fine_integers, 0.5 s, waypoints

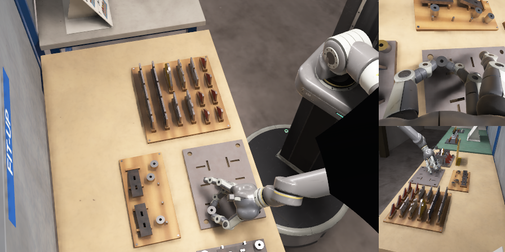R 611 -41 29, 39 -57 -72, -72 -68 14, 20, tips 0 -24 176, 30 95 177, 0 19 178, -30 95 177. Base. Camera 1134 242 1477, -41 -33 -85, -66 75 3
61139,-4099,2884,24003,-9594,8675,1993,0,-2374,17565,3034,9460,17653,0,1950,17795,-3034,9487,17655,0,0,0

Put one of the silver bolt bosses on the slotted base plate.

61124,-4062,2569,24004,-9598,8684,470,0,-1679,17362,3034,9489,17643,0,873,17401,-3034,9478,17662,15,0,-1
